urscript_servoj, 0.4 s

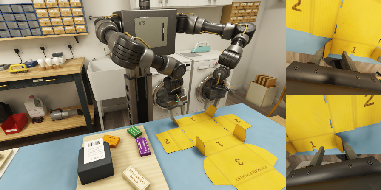R joints 82 6 -114 101 -57 -14 9, 428 -14 824, 2 17 -99, -13 -98 -17, 59. L joints 81 35 -112 105 -57 -9 -30, 457 205 823, -2 -16 -99, -13 -98 17, 57. Torso joints 782. Base. Camera 963 -462 1304, -81 37 -45, 44 90 -5
servoj([1.4276, 0.1121, -1.9944, 1.7598, -0.9902, -0.2484, 0.1491]) # right
rq_move(118) # right
servoj([1.4109, 0.6029, -1.9497, 1.8306, -0.9997, -0.1603, -0.5312]) # left
rq_move(122) # left
set_torso([0.782])
set_base([0.000, 0.000, 0.0000])

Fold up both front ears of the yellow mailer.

servoj([1.3234, 0.2400, -1.9429, 1.7863, -0.7295, -0.3280, -0.0652]) # right
rq_move(192) # right
servoj([1.3071, 0.6939, -1.8750, 1.7887, -0.7994, -0.0142, -0.6943]) # left
rq_move(191) # left
set_base([0.000, 0.000, 0.0003])
